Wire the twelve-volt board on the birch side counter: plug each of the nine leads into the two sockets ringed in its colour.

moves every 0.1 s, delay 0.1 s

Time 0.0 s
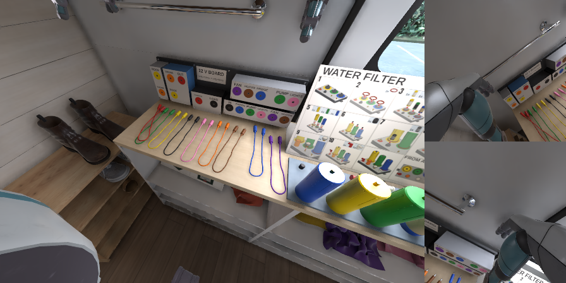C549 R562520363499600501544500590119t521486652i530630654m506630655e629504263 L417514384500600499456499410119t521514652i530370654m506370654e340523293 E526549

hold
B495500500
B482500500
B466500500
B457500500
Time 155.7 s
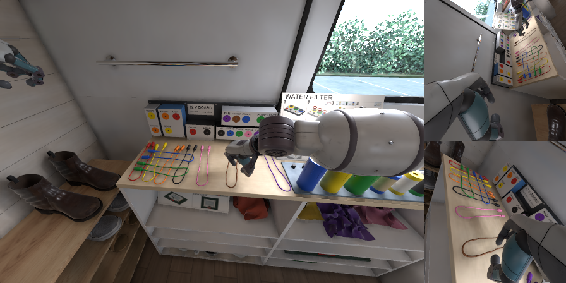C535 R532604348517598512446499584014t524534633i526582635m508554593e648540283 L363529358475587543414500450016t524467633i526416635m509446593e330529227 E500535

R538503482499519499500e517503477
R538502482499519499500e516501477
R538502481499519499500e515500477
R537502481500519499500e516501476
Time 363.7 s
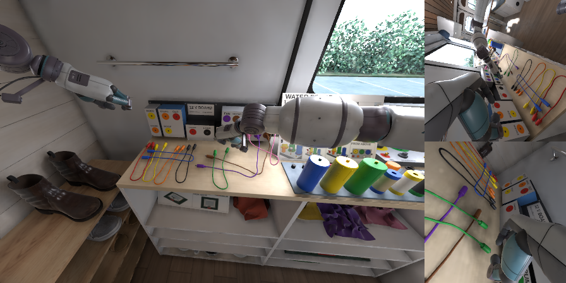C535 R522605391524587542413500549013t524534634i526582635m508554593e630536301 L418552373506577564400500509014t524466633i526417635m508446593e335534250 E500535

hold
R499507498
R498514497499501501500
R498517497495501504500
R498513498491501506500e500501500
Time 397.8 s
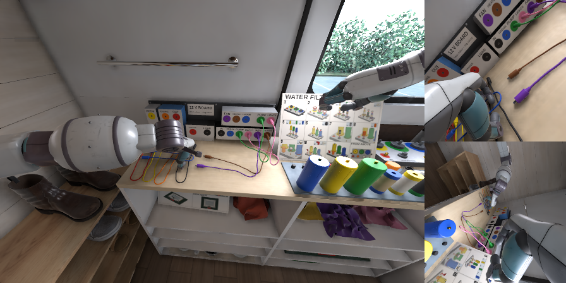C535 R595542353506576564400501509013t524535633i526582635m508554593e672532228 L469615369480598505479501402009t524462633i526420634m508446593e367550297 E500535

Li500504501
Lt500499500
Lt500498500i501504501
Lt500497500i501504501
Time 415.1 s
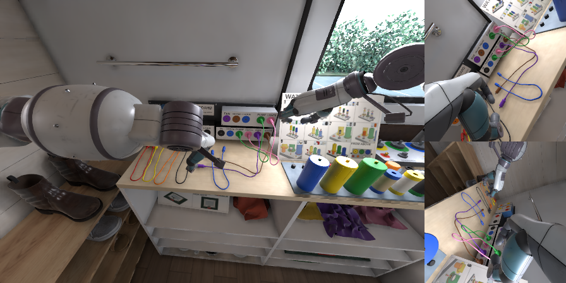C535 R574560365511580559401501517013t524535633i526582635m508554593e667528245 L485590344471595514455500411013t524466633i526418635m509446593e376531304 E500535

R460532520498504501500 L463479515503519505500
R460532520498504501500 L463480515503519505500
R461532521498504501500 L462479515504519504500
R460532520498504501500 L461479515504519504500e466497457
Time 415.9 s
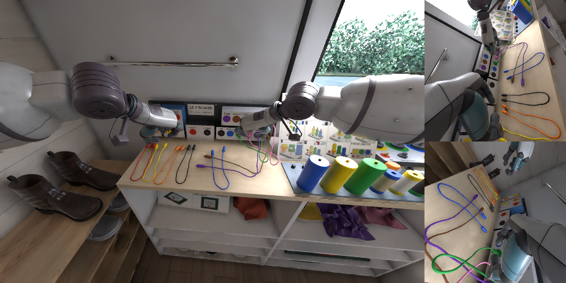C535 R542586381516585551404501528013t524535633i526582635m508554593e650527279 L455573357475588540416500446013t524466633i526418635m509446593e346528272 E500535

R461531520498504501500e468509537 L461479515505519503500
R465528518498503501500 L460479515505519502500
R469524516499503501500 L460479515506519502500
R478518513 L461480515506519502500
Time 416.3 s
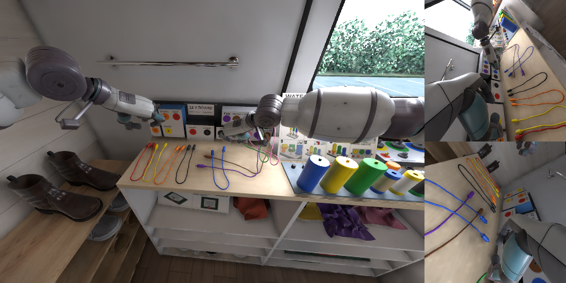C535 R525600390517587546406500534013t524535633i526582635m508554593e635532297 L437563365486583553404501474013t524466633i526418635m509446593e338530255 E500535

R484513509500502500500 L463481515506519502500
R489510506 L466482514505517501500e497502489
R490509505499501500500 L470485512504514501500e498501493
R494505504 L478489509504510501500e500501496
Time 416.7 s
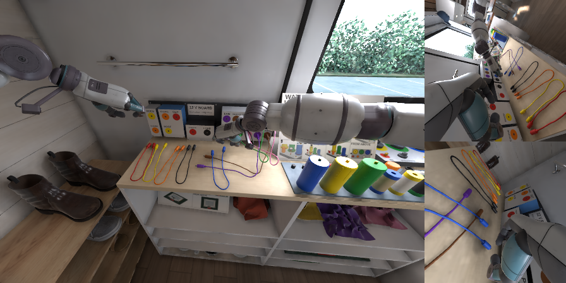C535 R520605393518587545407501536013t524535633i526582635m508554593e629535302 L424556371499579561400501498013t524466633i526418635m509446593e335532250 E500535

L484493506503508501500e499502500
L487493506502506500500
L489493505502506500500
L493496503
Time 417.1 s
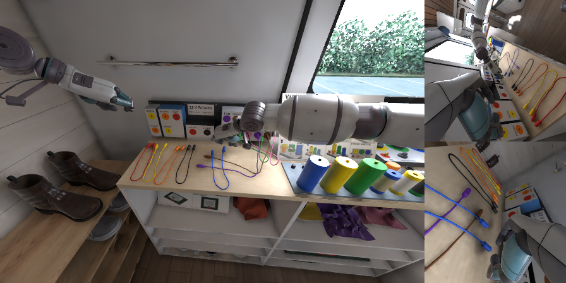C535 R519605393518587545407501536013t524535633i526582635m508554593e628535302 L419553373505577564400501507013t524466633i526418635m509446593e335533250 E500535

hold
hold
R500500500
hold
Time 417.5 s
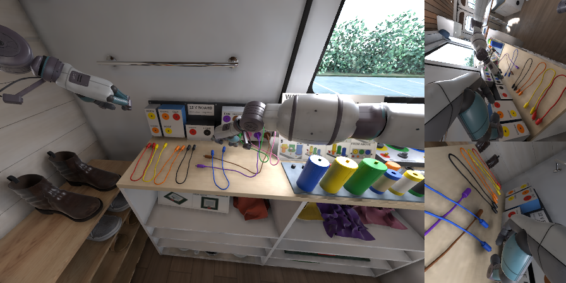C535 R519605393518587545407501536013t524535633i526582635m508554593e628535302 L418552374506577564400500509013t524466633i526418635m509446593e335533250 E500535

hold
R499502500498501501500
R498505500496501503500
R497509499492501505500
R497512499488501506500
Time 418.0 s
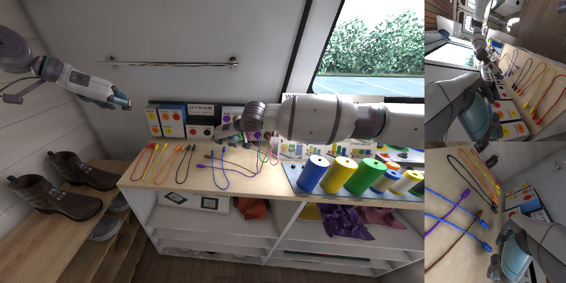C535 R518606393517589543407500537013t524535633i526582635m508554593e628536302 L418552374506577564400500509013t524466633i526418635m509446593e335533250 E500535

R497514498487501506500e495503504
R497514498488501505500
R497512497489500504500
R498509496490500504500
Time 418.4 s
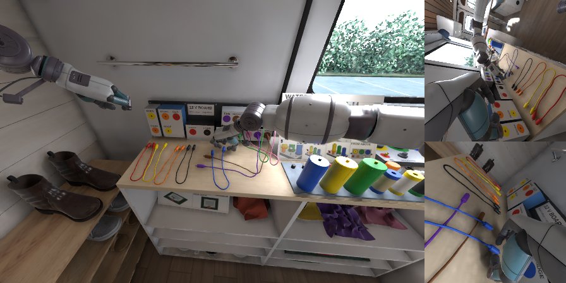C535 R517611391510596527408499538013t524535633i526582635m508554593e626537304 L418552374506577564400500509013t524466633i526418635m509446593e335533250 E500535

R499506497493500503500
R500507497496500502500
hold
Rt500501500i500500501
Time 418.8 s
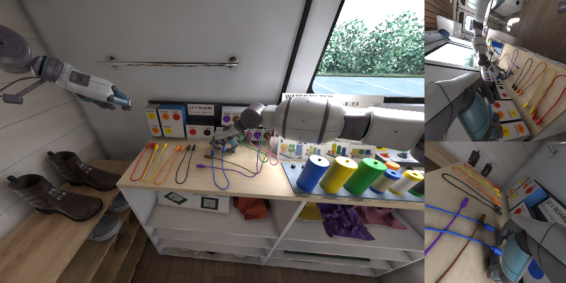C535 R516613390505598517408498538013t524535633i526581634m508554593e625540305 L418552374506576564400500509013t524466633i526418635m509446593e335533250 E500535

R500506499499500499500t500504500i500496501
hold
hold
Rt500502500i500497501
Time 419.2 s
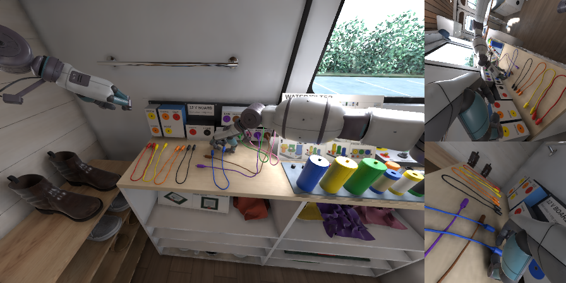C535 R516613390505599516408498539008t524538633i526578634m508554593e625540305 L418552374506577564400500509013t524466633i526418635m509446593e335533250 E500535

Ri500497501
hold
Rt500503501i500497502
Ri500497502
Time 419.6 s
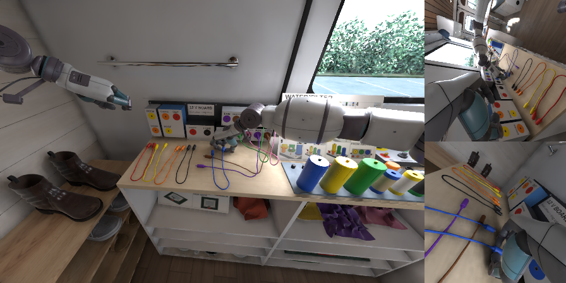C535 R515613390505599516408498539005t524540633i527576634m508554593e625540305 L418552374506576564400500509013t524466633i526418635m509446593e335533250 E500535

Rt500503500
Rt500499500i500501501
Rt500501499i500499500m500500499 L500501501
Rt501503498i501497499m500500496
Rt501504498i501496499
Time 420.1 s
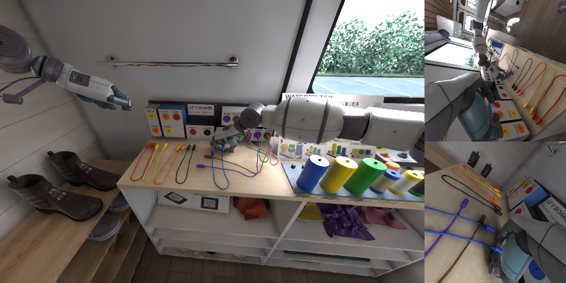C535 R515613390505599516408498539002t524542633i527574634m508554592e625540305 L418552374506576564400500509013t524466633i526418635m509446593e335533250 E500535

Rm500500496
R502505499t500504499m500500496
Rm500500496
Rm500500496
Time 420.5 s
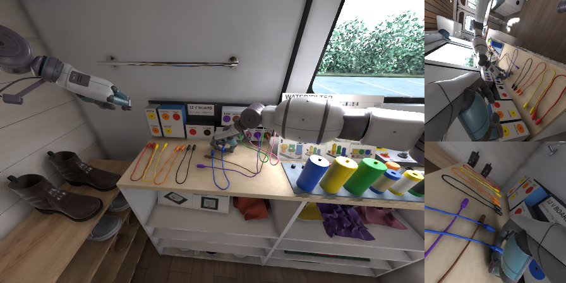C535 R516613390505599516408498539001t524543632i527574633m508554586e625540305 L418552374506576564400500509013t524466633i526418635m509446593e335533250 E500535

Ri500496500m500500496
Rm500500496
R502503500m500500496
R502501500500501499500
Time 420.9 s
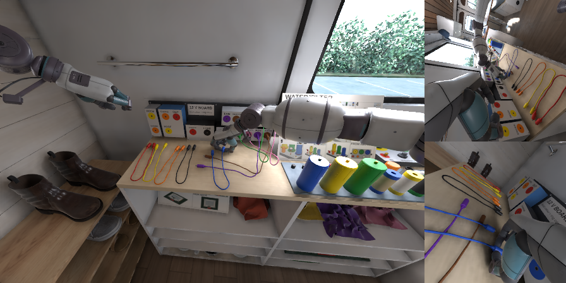C535 R516613390505599516408499538001t524543632i527574634m508554581e625540305 L418552374506576564400500509013t524466633i526418635m509446593e335533250 E500535

R502500500500507499500m500501497
R502501500501514499500e501489499
R502503500501518499500
R501506499502517499500t501505499i501496499m500501500
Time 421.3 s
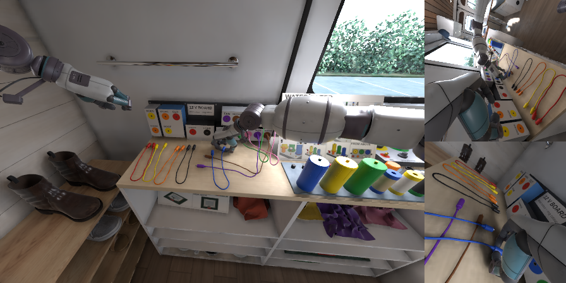C535 R516613390508598515413499550001t524543633i527573634m508555579e625538305 L418552374506577564400500509013t524466633i526418635m509446593e335533250 E500535

R500506499506511496500
R500505499511505491500
R500505500514501488500e494494504
R500505500515500488500
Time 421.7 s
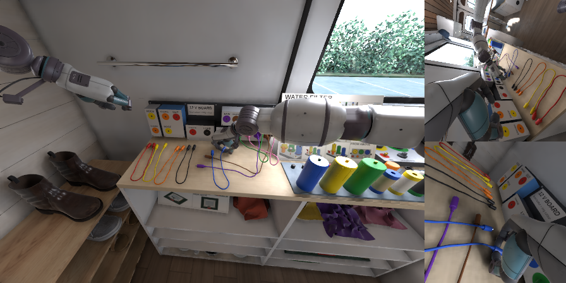C535 R516613390517596524421499561002t524543633i528573634m508556579e624536305 L418552374506576564400500509013t524466633i526418635m509446593e335533250 E500535

R500505500515500488500
R500505500515500488500
R501505500515500488500
R501505501515500488500
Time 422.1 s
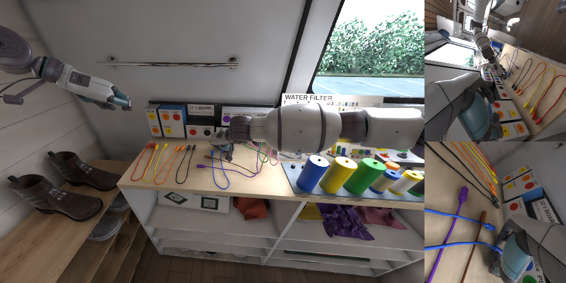C535 R517612390533583545421499561002t524542633i528573634m508556579e622537307 L418552374506576564400500509013t524466633i526418635m509446593e335533250 E500535

R501505501515500487500
R501505500514500488500e488503508
R501504501509500492500e493502505
R501504501e495502503
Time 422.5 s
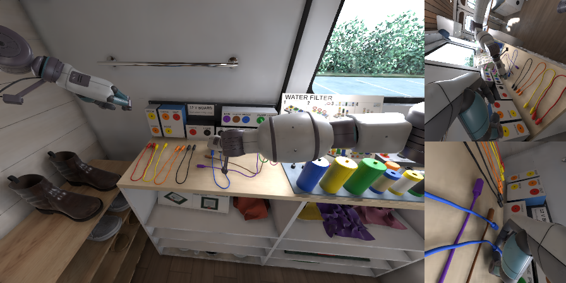C535 R517612391543569558420499561002t524542633i527573634m508556579e618538310 L418552374506576564400500509013t524466633i526418635m509446593e335533250 E500535

hold
hold
hold
R501498502
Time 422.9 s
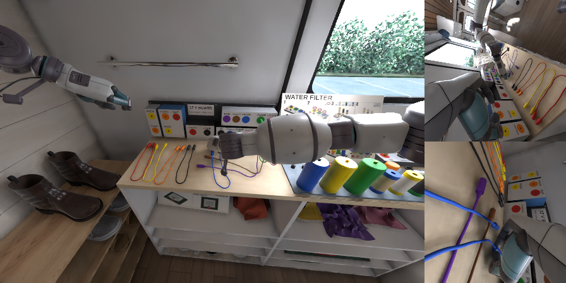C535 R517612391544569558421499561002t524542633i527573634m508556579e618538310 L418552374506576564400500509013t524466633i526418635m509446593e335533250 E500535

R502492502500499499500t502510495i501492497m500499501
R504487503497497499500t502516492i502486493
R505485504492493499500t503517491i503484492
R507487506488490499500t502516492i503485493m500501499
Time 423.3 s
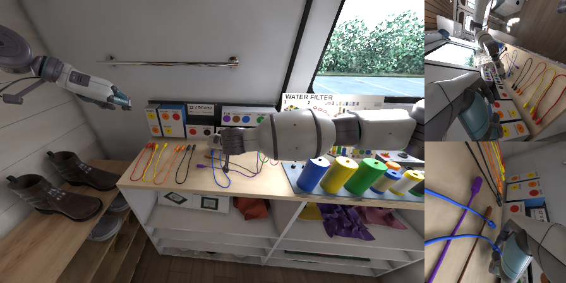C535 R518608391543570557419502558000t524543633i527573635m508555580e619536309 L418552374506577564400500509013t524466633i526418635m509446593e335533250 E500535

R508490507486488498500t502515493i502487493e506470493
R508492508485488497500t503516492i501485492
R508492508484487496500t503518491i502484491
R508493507484487495500
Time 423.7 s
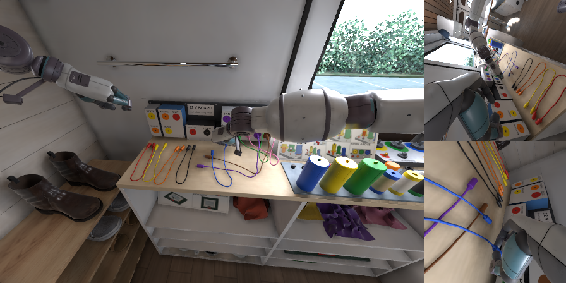C535 R521605394536579549410517540000t524544633i528572635m508556579e620522306 L418552374506577564400500509013t524466633i526418635m509446593e335533250 E500535

R508493508485487494500
R507494508486488493500
R506494507487489493500
R504496505490491494500
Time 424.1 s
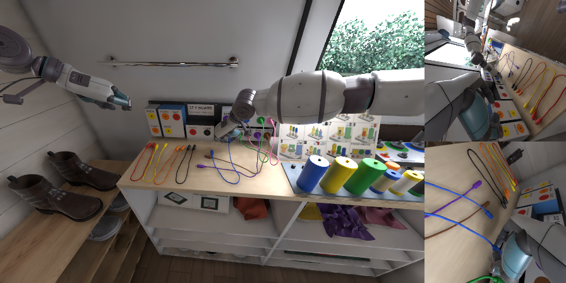C535 R524603396536584540407530521000t523544633i527572635m508556579e617518308 L418552374506577564400500509013t524466633i526418635m509446593e335533250 E500535

R504497504493493495500
R503498502495495496500
R501498501496496497500t504516492i503485491
Rt503512494i502488493m500500499
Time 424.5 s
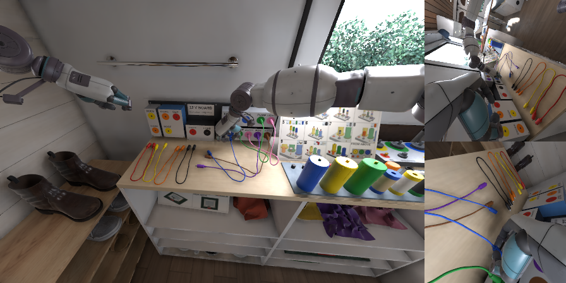C535 R525601397538586536408537508000t524544633i527572635m508556579e613518310 L418552374506577564400500509013t524466633i526418635m509446593e335533250 E500535

R500500501t502508497i501492496m500500498
Rm500500499
hold
Rt502508496m500500501
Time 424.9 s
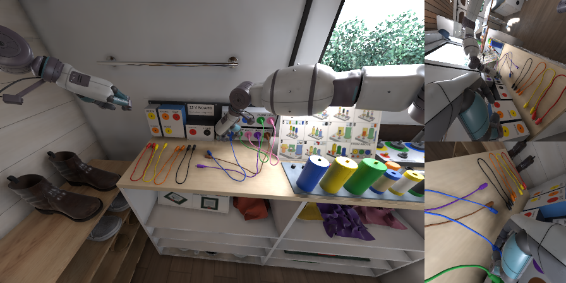C535 R525601398538586535408538508001t524543633i527572635m508556577e612518310 L418552374506577564400500509013t524466633i526418635m509446593e335533250 E500535

hold
hold
R500500503502500500500e498495500
R500501506503499500500e499498500
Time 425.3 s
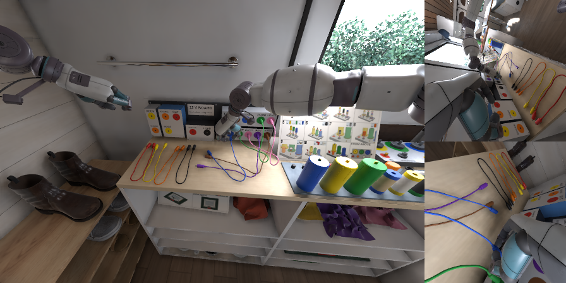C535 R525601398538585536408538508001t524543633i527572635m508556578e612517310 L417552374506577564400500509013t524466633i526418635m509446593e335533250 E500535

R499501508504499500500e498499501 Le499499500
R499500508504499500500
R499499507
R500501505
